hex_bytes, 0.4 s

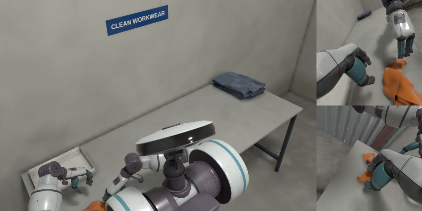R -284 1272 878, -6 100 -5, -88 -8 -47, 38, tips 21 29 153, 30 87 155, 6 88 154. L -467 1217 938, 13 99 -8, -57 1 -83, 46, tips 22 -25 153, 30 -91 154, 6 -92 154. Base. Camera 2176, -3 58 81, 100 4 0

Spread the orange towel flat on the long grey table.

81A87095B86C7F973EAC28008008008008008008008008008008008008008008009C3800800800800800800800800800800800800
